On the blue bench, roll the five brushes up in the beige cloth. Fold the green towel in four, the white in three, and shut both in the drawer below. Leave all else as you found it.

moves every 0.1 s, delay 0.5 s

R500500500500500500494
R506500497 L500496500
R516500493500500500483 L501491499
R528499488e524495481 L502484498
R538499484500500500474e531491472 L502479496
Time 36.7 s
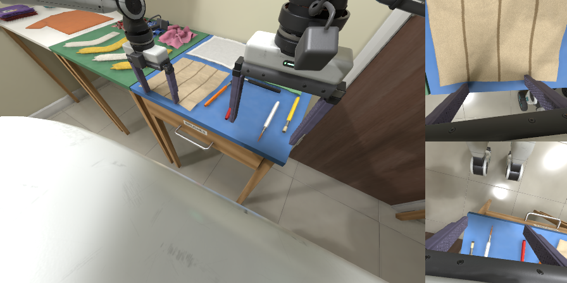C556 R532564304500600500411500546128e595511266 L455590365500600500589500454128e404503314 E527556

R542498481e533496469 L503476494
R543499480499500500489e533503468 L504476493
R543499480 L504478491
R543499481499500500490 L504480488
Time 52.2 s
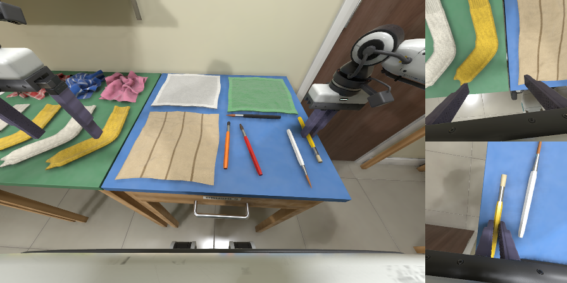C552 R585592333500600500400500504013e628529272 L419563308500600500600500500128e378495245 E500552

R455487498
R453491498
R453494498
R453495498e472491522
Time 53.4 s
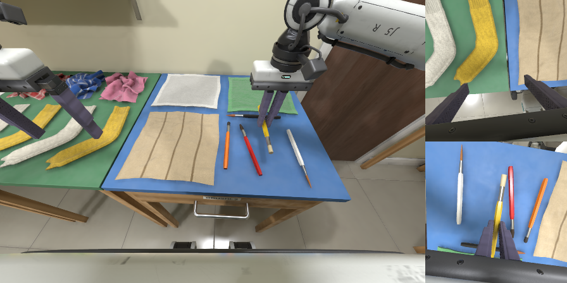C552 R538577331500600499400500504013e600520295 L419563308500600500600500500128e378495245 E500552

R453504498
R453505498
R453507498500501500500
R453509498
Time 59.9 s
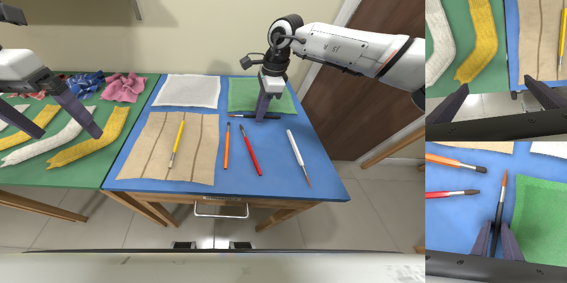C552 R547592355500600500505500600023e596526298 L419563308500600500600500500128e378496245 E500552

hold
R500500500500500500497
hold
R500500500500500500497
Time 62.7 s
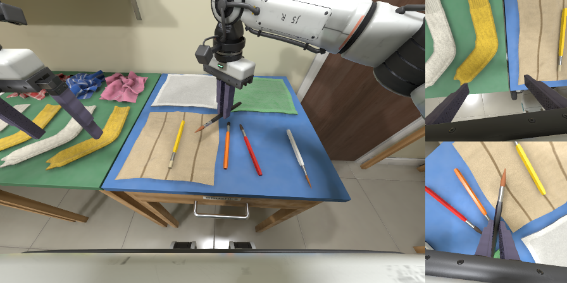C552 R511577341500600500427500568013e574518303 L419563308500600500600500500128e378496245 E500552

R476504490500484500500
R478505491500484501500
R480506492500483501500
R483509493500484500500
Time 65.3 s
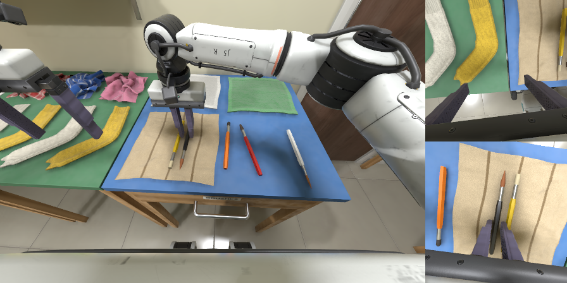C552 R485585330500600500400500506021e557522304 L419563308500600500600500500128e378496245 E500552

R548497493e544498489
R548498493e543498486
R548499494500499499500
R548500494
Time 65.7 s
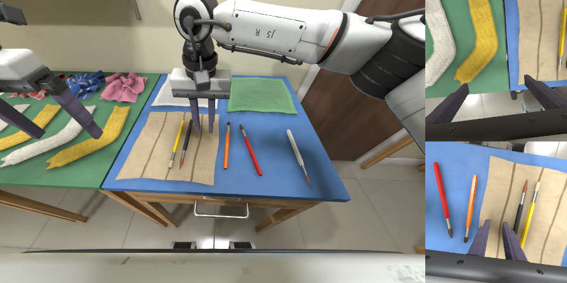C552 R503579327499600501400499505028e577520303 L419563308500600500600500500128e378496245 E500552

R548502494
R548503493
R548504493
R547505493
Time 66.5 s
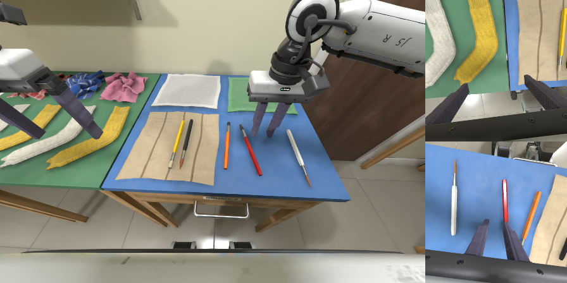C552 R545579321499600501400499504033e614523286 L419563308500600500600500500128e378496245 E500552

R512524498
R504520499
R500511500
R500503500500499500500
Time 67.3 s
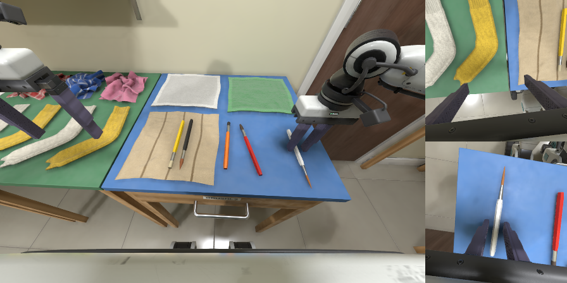C552 R570592318500600500400500504033e629529271 L419563308500600500600500500128e378496245 E500552

hold
hold
R500500500500499500497
hold
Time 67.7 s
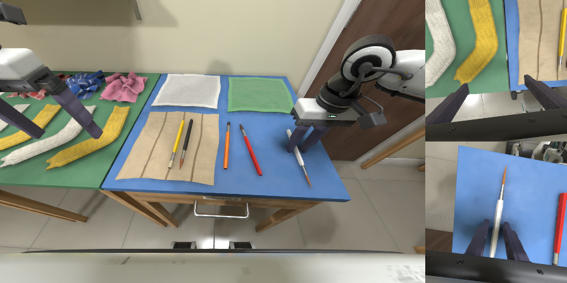C552 R570592318500600500400500503033e629529271 L419563308500600500600500500128e378496245 E500552

R500500500500500500497
hold
R500500500500500500497
hold
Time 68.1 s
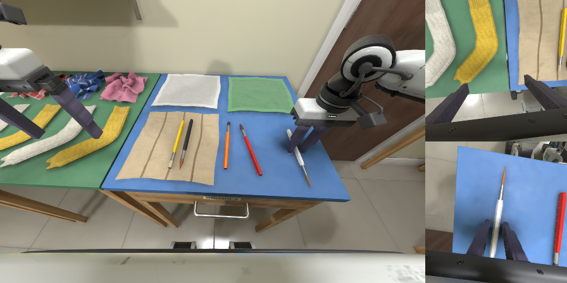C552 R570592318500600500400500503027e629529271 L419563308500600500600500500128e378496245 E500552

R500500500500500500497
hold
R500500500500500500497
hold
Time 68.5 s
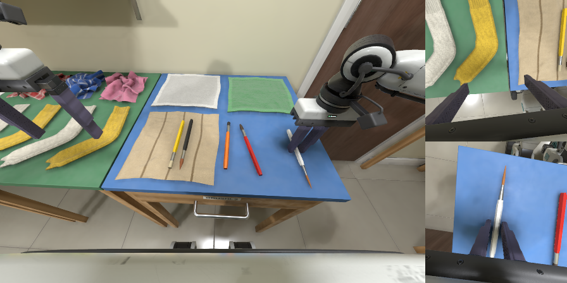C552 R570592318500600500400500503021e629529271 L419563308500600500600500500128e378495245 E500552

R500500500500500500497
hold
R500500500500500500497
hold
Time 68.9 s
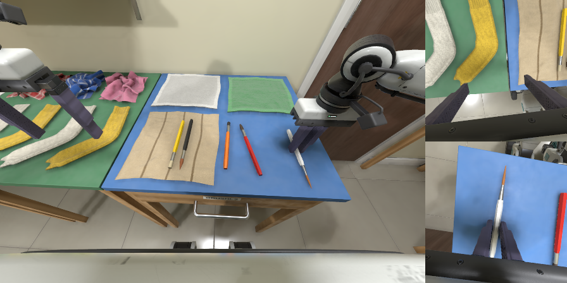C552 R570592318500600500400500503015e629529271 L419563308500600500600500500128e378496245 E500552

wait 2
R498489500
R493478501500501500500
R480473504500501499500
R467475505
R458481506e473485529
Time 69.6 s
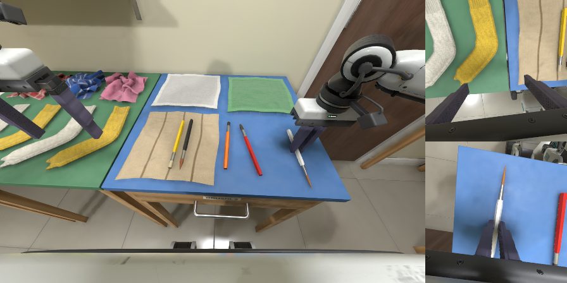C552 R570592318500600500400500503013e629529271 L419563308500600500600500500128e378496245 E500552

R454487507500501500500
R452491508
R451493508
R451495507
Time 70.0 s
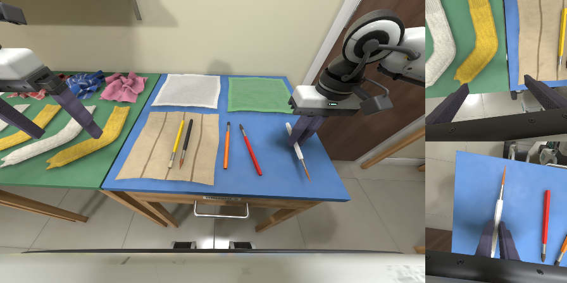C552 R562582319501600500400501504013e623525278 L419563308500600500600500500128e378495245 E500552

R452496507
R452498508
R451500508
R451502507500501501500e458495513
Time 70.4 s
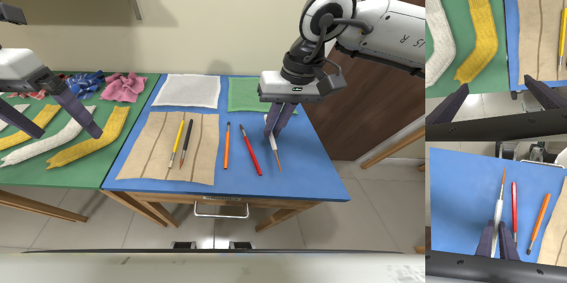C552 R541577322501600500400501505013e608521291 L419563308500600500600500500128e378495245 E500552

R452502507
R452503507
R451505507
R452506507501501501500
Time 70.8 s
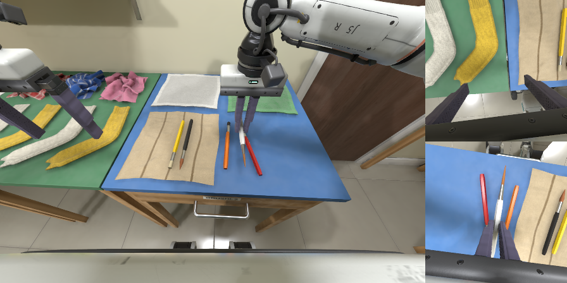C552 R520576325501600499400501505013e589519300 L419563308500600500600500500128e378495245 E500552

R454508507
R460514506
R470520505
R484522503
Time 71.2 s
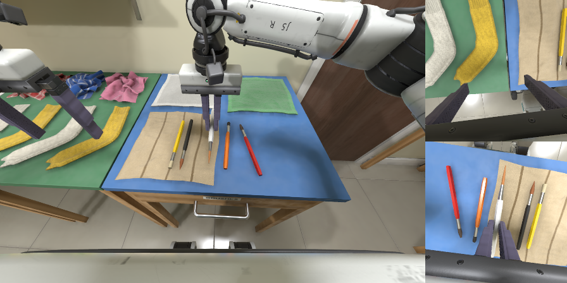C552 R498578328501600499400501506013e568518304 L419563308500600500600500500128e378495245 E500552

R494519502
R499511500
hold
hold
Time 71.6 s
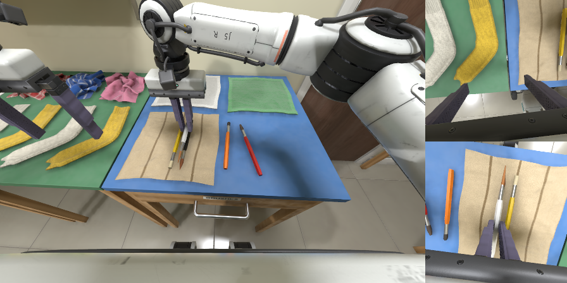C552 R481584330501600499400501507013e551521303 L419563308500600500600500500128e378495245 E500552

hold
R501500501500501500509
hold
R500500500
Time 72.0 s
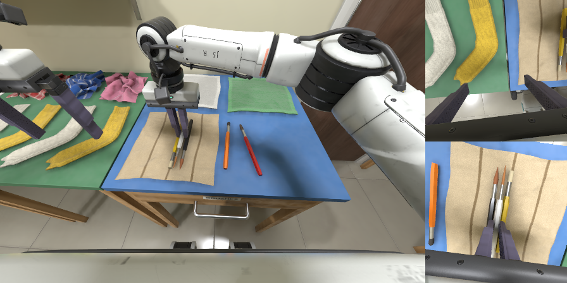C552 R480589331500600500400500507013e549524303 L419563308500600500600500500128e378496245 E500552

hold
hold
hold
hold
hold
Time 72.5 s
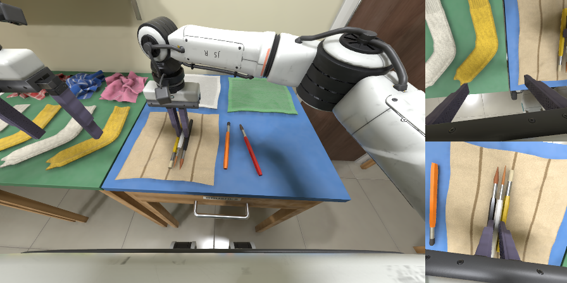C552 R480589331500600500400500507013e550524303 L419563308500600500600500500128e378496245 E500552

R501489499500499500500
R505478497501498500507
R520476494501496500500
R535481490500494500510
R544487489499494500500
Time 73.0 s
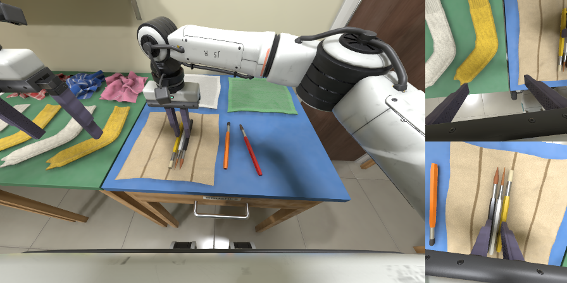C552 R480589331500600500400500507022e550524303 L419563308500600500600500500128e378496245 E500552

R546492489499494499500
R546496490499495499500
R547499489499495500500
R548502488499495500500
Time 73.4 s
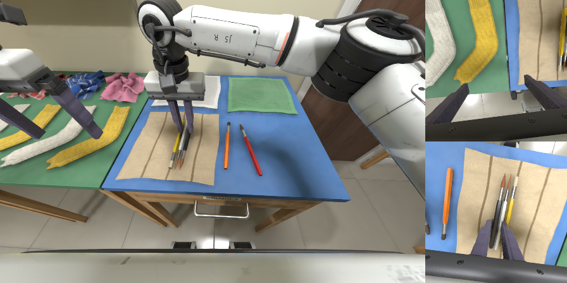C552 R488580328500600501400500502032e559519304 L419563308500600500600500500128e378496245 E500552

R547504488499495499503
R545508489499495499500
R543513490499495499500
R534520492e532510486
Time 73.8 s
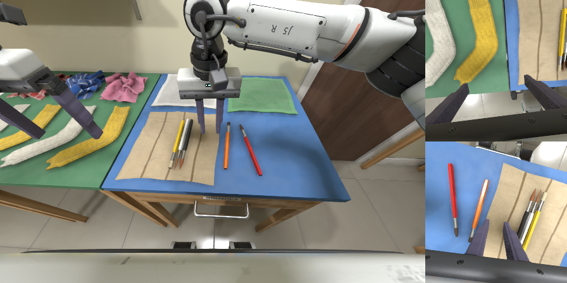C552 R508578324500600501400500494032e580519302 L419563308500600500600500500128e378496245 E500552

R523525494500498500500e522510489
R512525497
R504520499
R500511500
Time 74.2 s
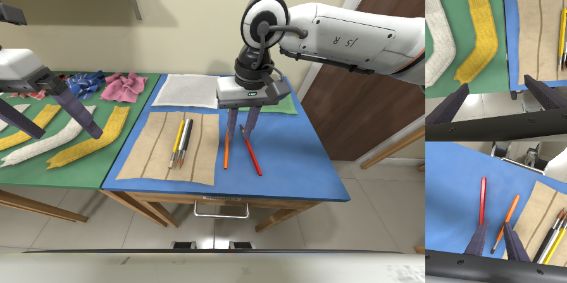C552 R528581319500600500401500486035e599523296 L419563308500600500600500500128e378496245 E500552

R499504500
hold
hold
R500500500500500500497
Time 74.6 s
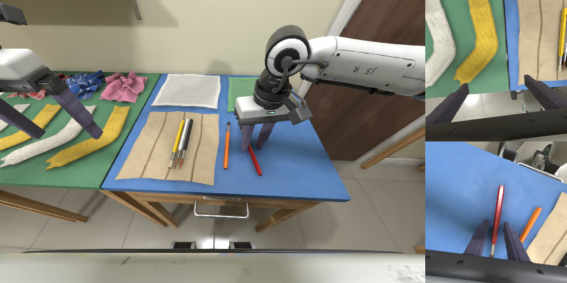C552 R534591317500600501401500484035e605527293 L419563308500600500600500500128e378496245 E500552

hold
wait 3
R500500501500500500497
hold
R500500500500500500497
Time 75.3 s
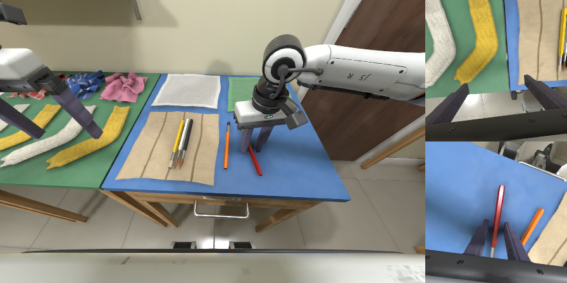C552 R534592317500600500401500484035e605527294 L419563308500600500600500500128e378496245 E500552

hold
R500500500500500500497
hold
R500500500500500500497
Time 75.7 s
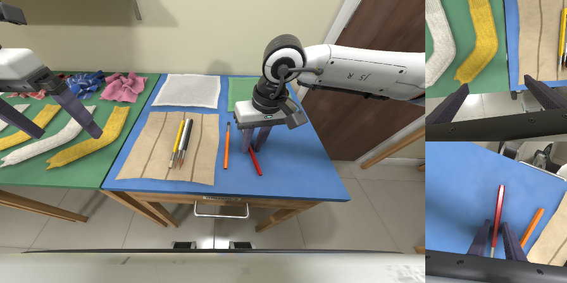C552 R534592317500600500401500484029e605527294 L419563308500600500600500500128e378496245 E500552

hold
R500500500500500500497
hold
R500500500500500500497
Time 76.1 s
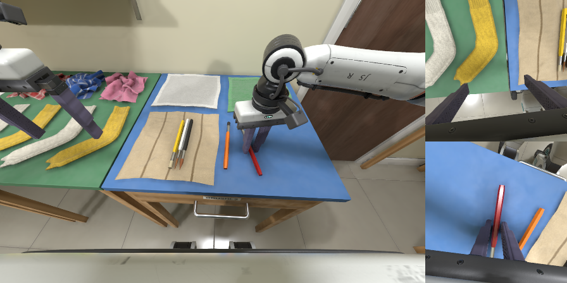C552 R534592317500600500401500484023e605527294 L419563308500600500600500500128e378496245 E500552

hold
R500500500500500500497
hold
R500500500500500500497
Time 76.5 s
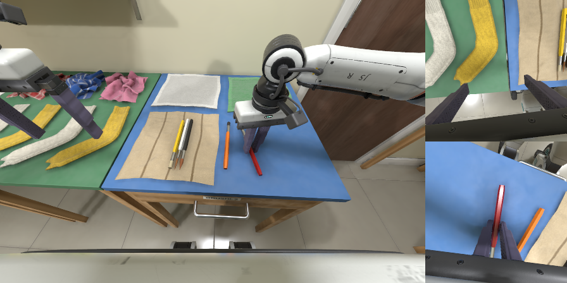C552 R534592317500600500401500484017e605527294 L419563308500600500600500500128e378496245 E500552

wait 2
R500490500
R497480500
R487474501499502500500
R476475502499504499500
R467480504500505499500
R462487505500505500500
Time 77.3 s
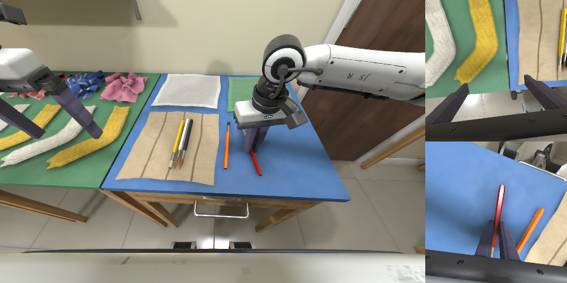C552 R534592317500600500401500484013e605527294 L419563308500600500600500500128e378496245 E500552

R459492506500504501500
R458495506500504500500
R458497505500504500500e461492508
R459499505501504500500
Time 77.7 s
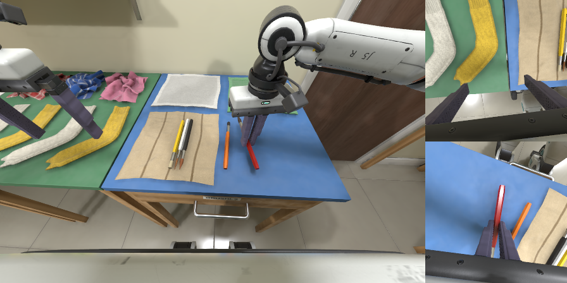C552 R527581318501600500401501488013e596521298 L419563308500600500600500500128e378495245 E500552

R459501506501505501500
R458504505500505501500
R458505505500505501500
R460507505501504500500
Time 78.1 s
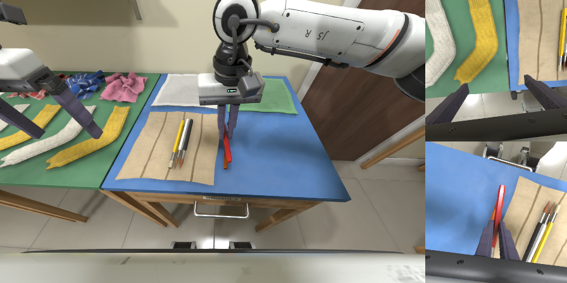C552 R509578320501600499400501495013e578518303 L419563308500600500600500500128e378495245 E500552

R468513505501503500500
R477519504501502501500
R488520502
R496516500
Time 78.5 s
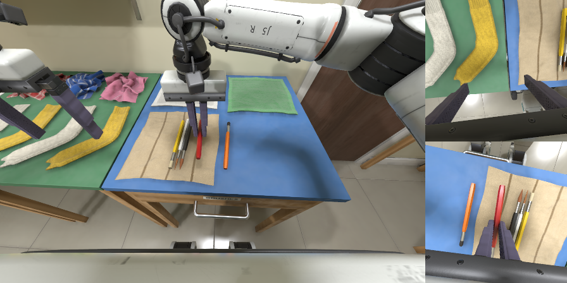C552 R491579323501600499400501502013e560518304 L419563308500600500600500500128e378495245 E500552

R500509500
hold
hold
R500500500
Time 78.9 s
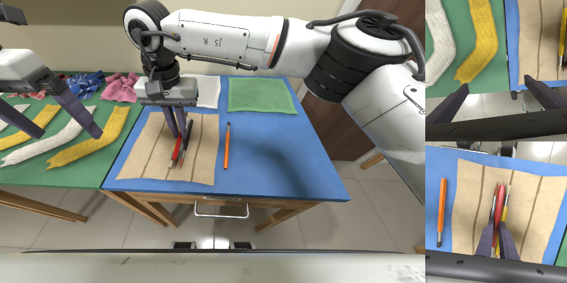C552 R478585324501600499400501506013e549522303 L419563308500600500600500500128e378496245 E500552

R500500500500500500508
hold
hold
hold
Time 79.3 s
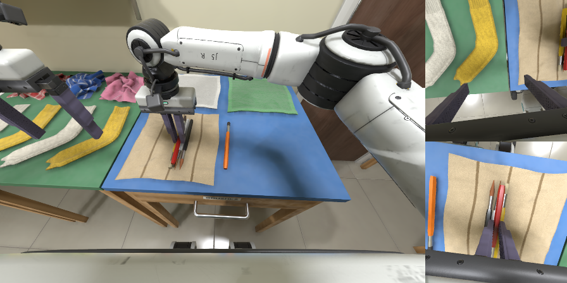C552 R478589324500600500400500506013e550523303 L419563308500600500600500500128e378496245 E500552

hold
hold
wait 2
R500490500
R502480500500501500504
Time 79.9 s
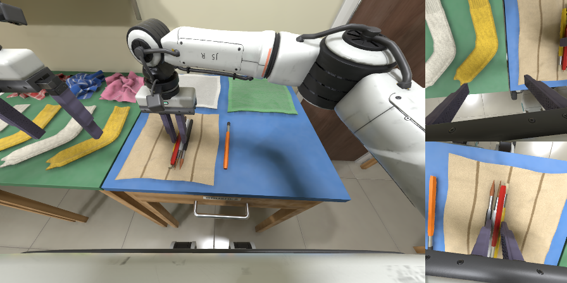C552 R478589324500600500400500506021e550523303 L419563308500600500600500500128e378496245 E500552

R514477499
R528480498500501500506
R538486497500501500500
R541492496500501500507
R542498496
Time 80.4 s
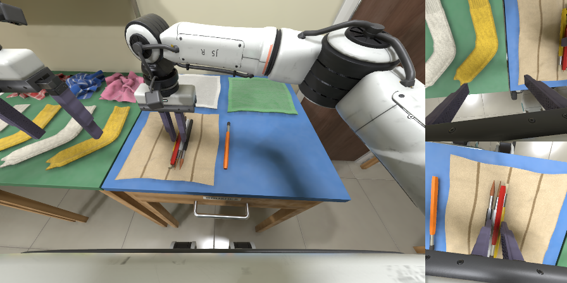C552 R478584324500600500400500507021e550521303 L419563308500600500600500500128e378496245 E500552

R543503497499502499500
R542508497499503499500
R540513497
R530520497500501500500
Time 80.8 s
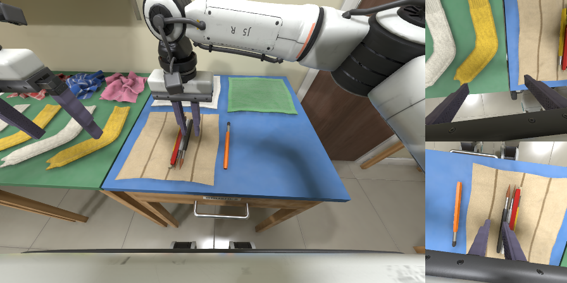C552 R493578323500600501400500508028e565518304 L419563308500600500600500500128e378496245 E500552

R518526498
R508525500
R502519500
R500510500
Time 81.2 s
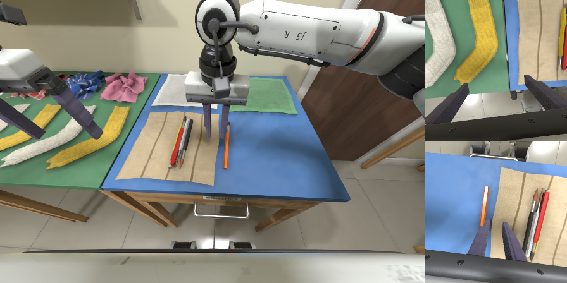C552 R511581322500600500401500511028e583520302 L419563308500600500600500500128e378496245 E500552

hold
hold
hold
R499500500500501500497
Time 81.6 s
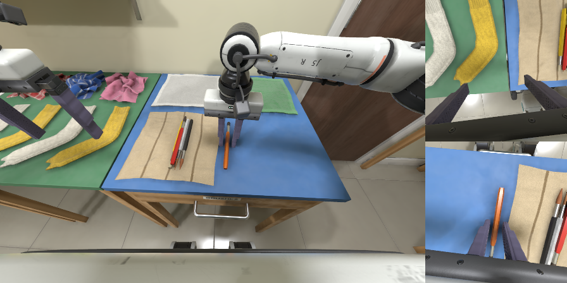C552 R516591321500600500401500511028e588525301 L419563308500600500600500500128e378496245 E500552

hold
R500500500
R501500500500500500497
hold
R500500500500500500497
hold
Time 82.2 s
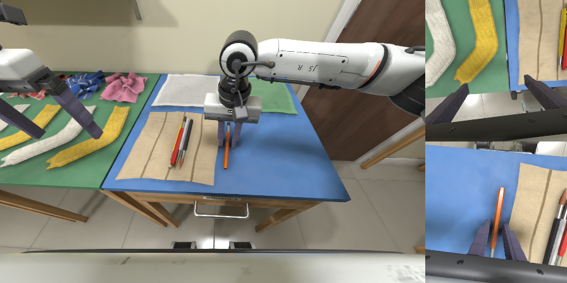C552 R516592321500600500401500512028e588526301 L419563308500600500600500500128e378496245 E500552

R500500500500500500497
hold
R500500500500500500497
hold
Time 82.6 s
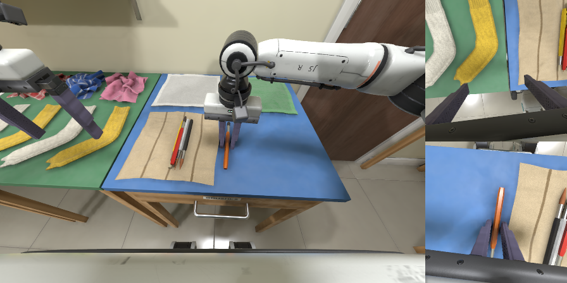C552 R516592321500600500401500512019e588526301 L419563308500600500600500500128e378496245 E500552

R500500500500500500497
hold
hold
hold
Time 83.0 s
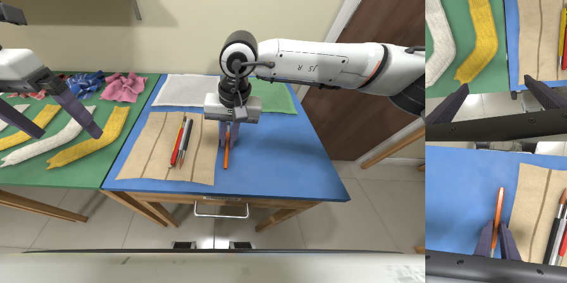C552 R516592321500600500401500512014e588526301 L419563308500600500600500500128e378496245 E500552

hold
R499491500
R497481501500499500500
R490474501
R481473502500499499500
R472478502499498499500e470486505
R466485502e467487504
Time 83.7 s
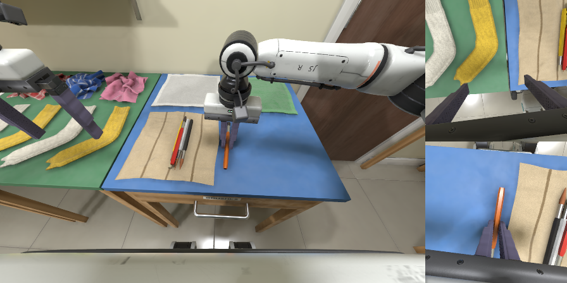C552 R516591321500600500401500512013e588525301 L419563308500600500600500500128e378496245 E500552

R463493503500499500500e466493503
R462498503501499500500
R461501503501498500500
R462504503
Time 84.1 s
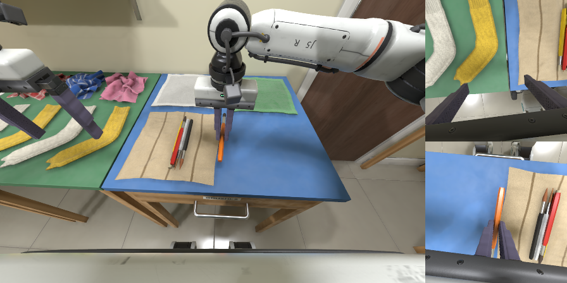C552 R508580322501600500400501510013e580519303 L419563308500600500600500500128e378496245 E500552

R468510503500499501500
R476515503
R488517503
R496515501
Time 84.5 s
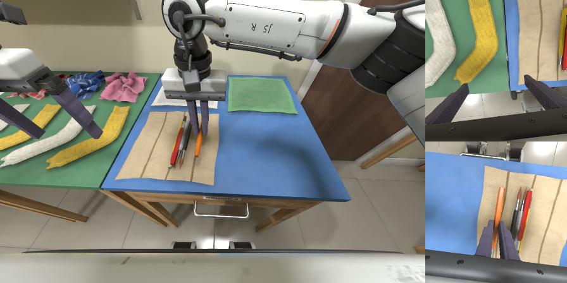C552 R492578323501600500400501508013e563517304 L419563308500600500600500500128e378495245 E500552

R500509500
hold
hold
hold
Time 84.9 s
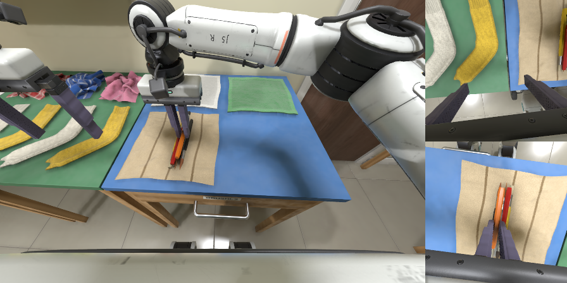C552 R481583324501600499400501507013e553520303 L419563308500600500600500500128e378495245 E500552

R500500500500500500507
hold
hold
hold
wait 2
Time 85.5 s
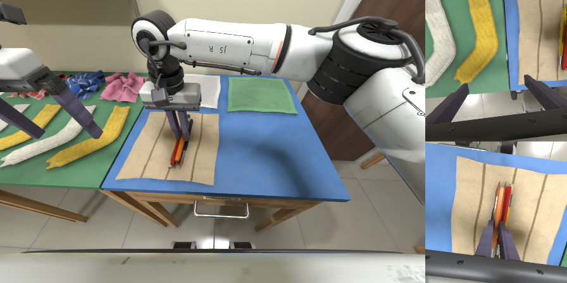C552 R481586324500600500400500507013e553522304 L419563308500600500600500500128e378496245 E500552

hold
hold
R501489499500501500500
R502479498501504500504
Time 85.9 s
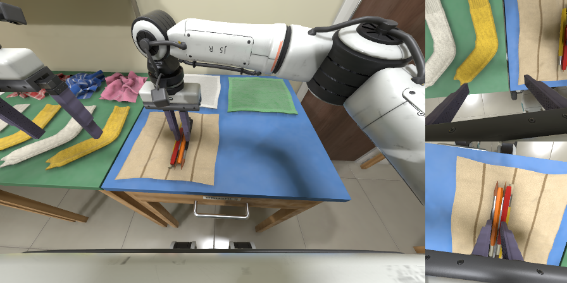C552 R481586324500600500400500507020e553522304 L419563308500600500600500500128e378496245 E500552

R504481496501509501500
R506489494500514500506
R508493493499517500500
R508496491500518500500
R509497490500518500500
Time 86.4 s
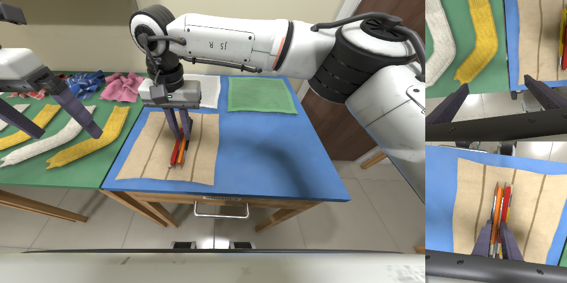C552 R481581324500600500400500510020e553519303 L419563308500600500600500500128e378496245 E500552

R509498489500518500504
R509498489500518500500
R510499488499517500500
R510499488499517500500
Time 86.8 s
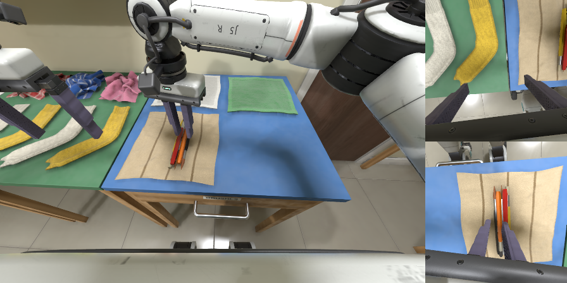C552 R485578321500600501406500533026e558517303 L419563308500600500600500500128e378496245 E500552

R510499488500518500504
R510499487500518500500
R510500487499517500500
R510500489499517500500
